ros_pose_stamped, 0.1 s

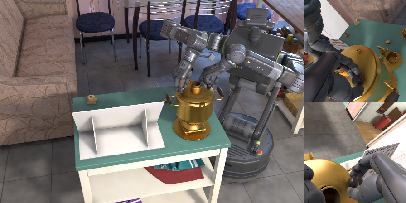R 616 -159 993, 0 -1 -100, 99 -16 0, 22, tips 14 29 125, 24 65 125, 6 65 125, -9 41 57, -22 41 52. L 521 -62 993, 0 0 -100, -37 93 0, 21, tips 16 -29 124, 24 -65 125, 6 -65 125, -10 -41 58, -22 -40 52. Base. Camera 1799 414 1975, -66 -41 -63, -53 84 0
right_pose: {position: {x: 0.6161, y: -0.1591, z: 0.9934}, orientation: {x: 0.760, y: 0.650, z: -0.005, w: 0.004}}
right_gripper: {position: 0.0217}
right_thumb: {thumb_x: 0.0145, thumb_y: 0.0287, thumb_z: 0.1245}
right_index: {index_x: 0.0239, index_y: 0.0654, index_z: 0.1251}
right_middle: {middle_x: 0.0060, middle_y: 0.0654, middle_z: 0.1253}
right_ring: {ring_x: -0.0094, ring_y: 0.0407, ring_z: 0.0574}
right_little: {little_x: -0.0218, little_y: 0.0409, little_z: 0.0519}
left_pose: {position: {x: 0.5205, y: -0.0624, z: 0.9930}, orientation: {x: 0.187, y: -0.982, z: -0.001, w: 0.002}}
left_gripper: {position: 0.0213}
left_thumb: {thumb_x: 0.0159, thumb_y: -0.0289, thumb_z: 0.1244}
left_index: {index_x: 0.0238, index_y: -0.0649, index_z: 0.1250}
left_middle: {middle_x: 0.0061, middle_y: -0.0655, middle_z: 0.1249}
left_ring: {ring_x: -0.0097, ring_y: -0.0405, ring_z: 0.0576}
left_little: {little_x: -0.0219, little_y: -0.0403, little_z: 0.0515}
base: {forward: 0.0000, left: 0.0000, turn_left: 0.000}

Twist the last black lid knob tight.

right_pose: {position: {x: 0.6160, y: -0.1595, z: 0.9934}, orientation: {x: 0.602, y: 0.798, z: -0.005, w: 0.003}}
right_gripper: {position: 0.0254}
right_thumb: {thumb_x: 0.0139, thumb_y: 0.0267, thumb_z: 0.1245}
right_index: {index_x: 0.0239, index_y: 0.0679, index_z: 0.1251}
right_middle: {middle_x: 0.0060, middle_y: 0.0679, middle_z: 0.1253}
right_ring: {ring_x: -0.0094, ring_y: 0.0408, ring_z: 0.0576}
right_little: {little_x: -0.0212, little_y: 0.0409, little_z: 0.0516}
left_pose: {position: {x: 0.5198, y: -0.0626, z: 0.9929}, orientation: {x: 0.392, y: -0.920, z: -0.003, w: 0.001}}
left_gripper: {position: 0.0242}
left_thumb: {thumb_x: 0.0159, thumb_y: -0.0275, thumb_z: 0.1243}
left_index: {index_x: 0.0238, index_y: -0.0675, index_z: 0.1250}
left_middle: {middle_x: 0.0061, middle_y: -0.0678, middle_z: 0.1248}
left_ring: {ring_x: -0.0095, ring_y: -0.0408, ring_z: 0.0572}
left_little: {little_x: -0.0216, little_y: -0.0402, little_z: 0.0514}
base: {forward: 0.0001, left: 0.0001, turn_left: 0.000}
